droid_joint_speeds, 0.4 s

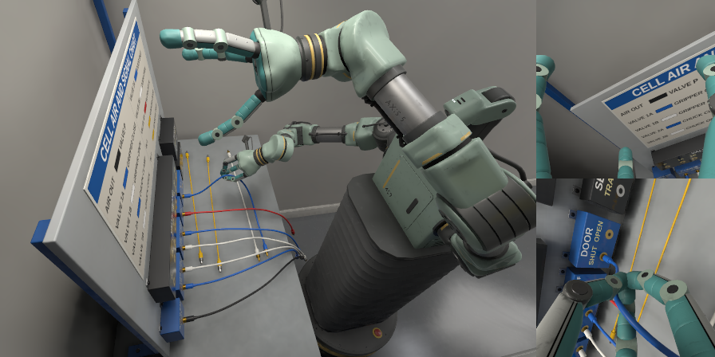R joints 53 41 -45 121 66 -127 -71, 599 -279 1004, 75 -22 -62, -58 21 -78, 0, tips 0 -4 146, 5 4 146, -5 4 147. L joints 139 11 -95 67 -139 82 -51, 655 40 1536, 98 0 -17, 0 -100 0, 142, tips 0 82 147, 71 -41 147, -71 -41 147. Torso joints 360. Base. Camera 639 403 1732, -19 -65 -74, -98 20 8

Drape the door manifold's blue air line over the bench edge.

[0.51, 0.36, -0.10, 0.45, 1.23, -0.49, 0.74, 0.59, 0.000, 0.000, 0.000, 0.000, 0.000, 0.000, 0.000, 0.000, 0.000, 0.00, 0.00, 0.00, 0.00, 0.00, 0.00, 0.00, 0.00, 0.000, 0.000, 0.000, 0.000, 0.000, 0.000, 0.000, 0.000, 0.000, 0.000, 0.000, 0.000, 0.000]
